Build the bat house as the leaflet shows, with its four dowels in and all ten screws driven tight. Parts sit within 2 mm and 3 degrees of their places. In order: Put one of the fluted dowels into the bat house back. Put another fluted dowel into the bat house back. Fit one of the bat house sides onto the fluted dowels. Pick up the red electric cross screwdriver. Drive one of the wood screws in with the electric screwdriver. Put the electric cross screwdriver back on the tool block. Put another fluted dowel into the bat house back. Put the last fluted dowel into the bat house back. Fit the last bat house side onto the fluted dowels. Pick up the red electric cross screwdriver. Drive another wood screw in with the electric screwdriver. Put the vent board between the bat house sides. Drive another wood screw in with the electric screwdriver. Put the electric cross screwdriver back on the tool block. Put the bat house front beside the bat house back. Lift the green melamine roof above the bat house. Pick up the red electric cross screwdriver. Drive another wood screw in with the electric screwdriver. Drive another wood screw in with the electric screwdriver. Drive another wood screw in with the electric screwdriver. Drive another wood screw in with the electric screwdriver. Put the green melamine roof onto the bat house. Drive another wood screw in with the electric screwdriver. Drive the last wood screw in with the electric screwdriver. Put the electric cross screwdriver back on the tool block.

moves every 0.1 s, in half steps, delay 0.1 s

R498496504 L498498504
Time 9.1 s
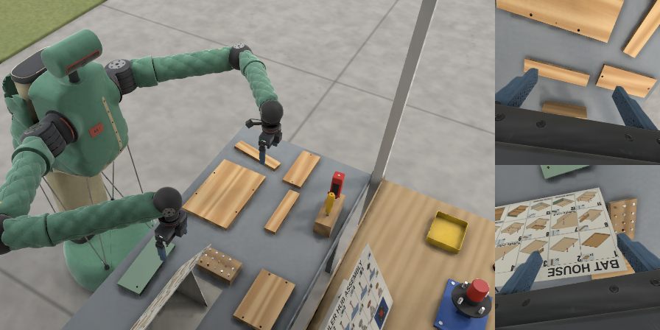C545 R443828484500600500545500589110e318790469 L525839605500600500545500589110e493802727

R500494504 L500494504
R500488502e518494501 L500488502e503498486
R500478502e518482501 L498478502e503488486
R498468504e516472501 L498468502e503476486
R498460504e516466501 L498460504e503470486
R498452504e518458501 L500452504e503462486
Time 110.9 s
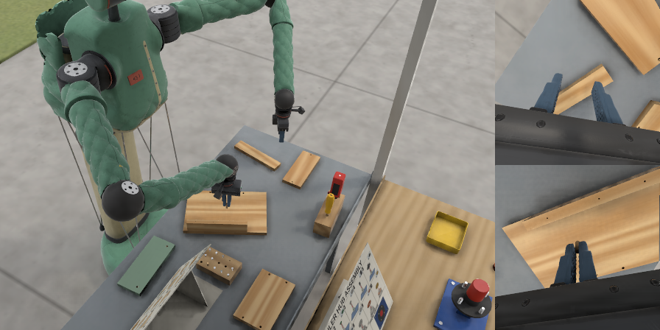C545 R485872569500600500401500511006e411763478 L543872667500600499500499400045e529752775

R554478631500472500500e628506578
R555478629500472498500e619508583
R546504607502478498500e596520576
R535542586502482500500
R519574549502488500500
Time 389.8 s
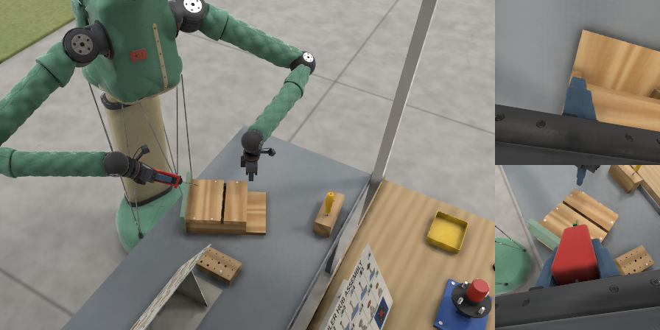C545 R426832566572562533561468427042e264793556 L508877605500600500499500400000e564805717

R430516566523526475500e421434553
R453510543517518483500
R470508530513510489500
R479504523509506490500
R477504523506508492500
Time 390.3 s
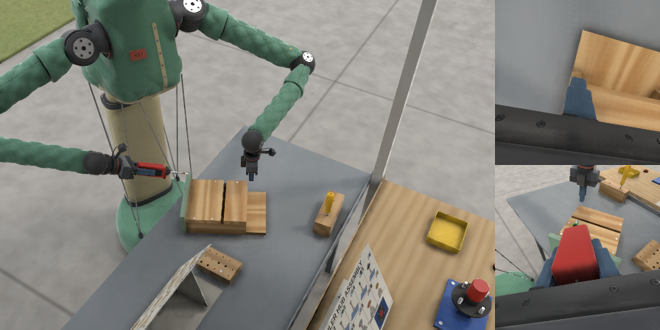C545 R412836578586543528542473413042e245778569 L508877605500600500499500400000e564805717

R475502525506508492500
R477502525509508490500
R477502525509508490500
R477502523506508492500
R479502521506506492500
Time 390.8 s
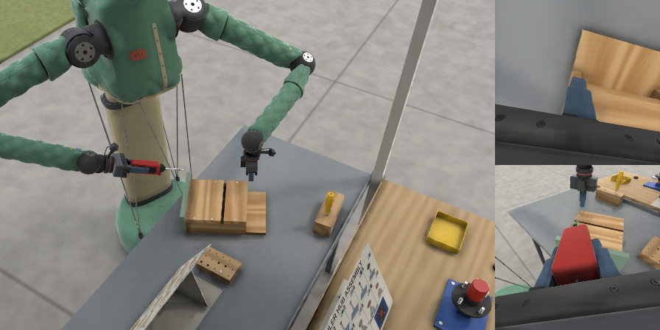C545 R406838584591535524534476409042e239774574 L508877605500600500499500400000e564805717

R481502517506504494500
R481500515504504494500
R483498515504504494500
R483500517504504494500
R483498517504504494500
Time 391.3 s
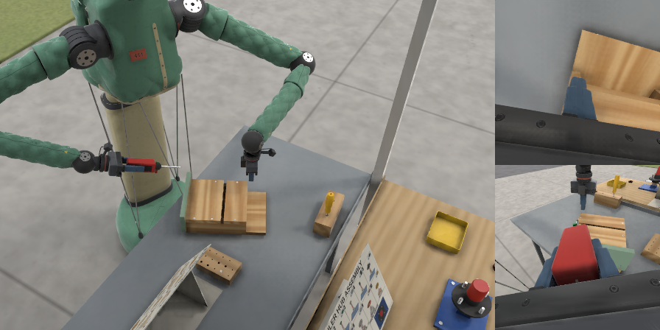C545 R402839587593529522529480406042e235773579 L508877605500600500499500400000e564805717

R483498517504506494500
R483498517506506494500e489514523
R483500515504506492500e487514523
R483498515504504492500e486518527
R485500515504504494500
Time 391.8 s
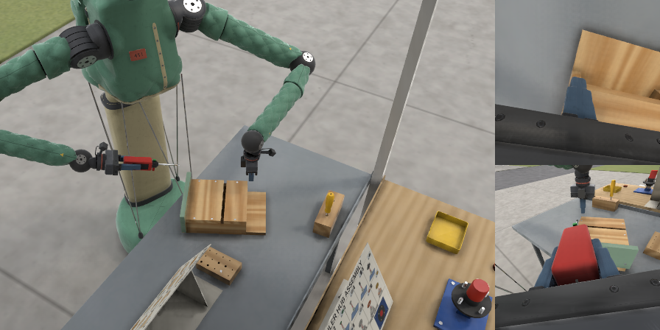C545 R398840590595524519523482404042e231775585 L508877605500600500499500400000e564805717

R485498515504504494500
R485500515504506494500
R477504521506508492500
R468508528511510489500
R464510534513512487500
